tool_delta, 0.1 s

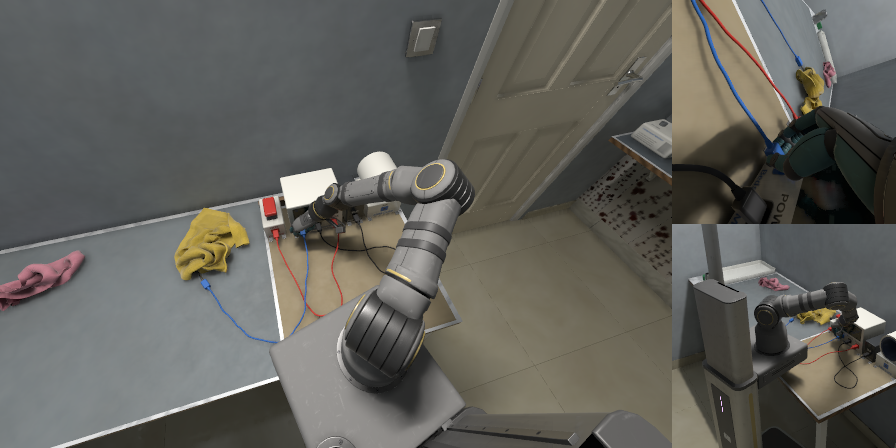R -110 733 498, -11 95 29, -94 0 -33, 11, tips 15 28 103, 19 51 105, 5 51 106. Base. Head -30 54. Camera 776, 0 81 59, 100 0 0

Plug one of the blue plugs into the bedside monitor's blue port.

R488493505501499501489t505543470i497468480m499479488 B500500500 E501500
